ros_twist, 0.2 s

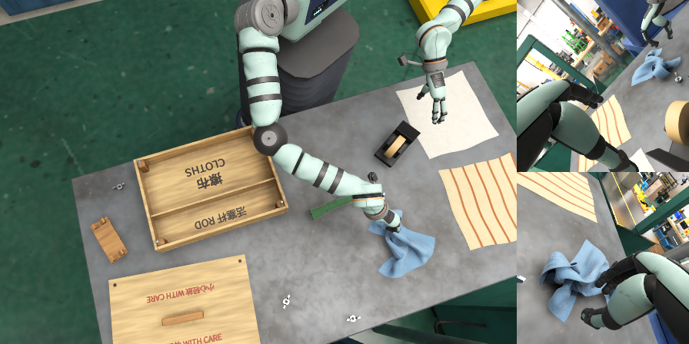R 631 -274 951, 0 0 -100, 94 34 0, 31, tips 13 18 104, 18 62 106, 4 62 105. L 485 35 1062, 24 -11 -96, -87 41 -27, 81, tips 13 10 103, 18 -88 105, 4 -90 106. Base. Camera 538 -700 2091, -22 21 -95, 67 74 1

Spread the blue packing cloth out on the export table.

right_twist: {linear: {x: 0.010, y: 0.008, z: -0.057}, angular: {x: 0.01, y: 0.00, z: 0.04}}
right_gripper: {position: 0.026}
right_thumb: {thumb_x: 0.000, thumb_y: 0.005, thumb_z: 0.000}
right_index: {index_x: 0.000, index_y: -0.015, index_z: 0.000}
right_middle: {middle_x: 0.000, middle_y: -0.011, middle_z: 0.000}
left_twist: {linear: {x: 0.000, y: 0.000, z: 0.000}, angular: {x: 0.00, y: 0.00, z: 0.00}}
left_gripper: {position: 0.081}
left_thumb: {thumb_x: 0.000, thumb_y: 0.000, thumb_z: 0.000}
left_index: {index_x: 0.000, index_y: 0.000, index_z: 0.000}
left_middle: {middle_x: 0.000, middle_y: 0.000, middle_z: 0.000}
cmd_vel: {linear: {x: 0.000, y: 0.000}, angular: {z: 0.00}}
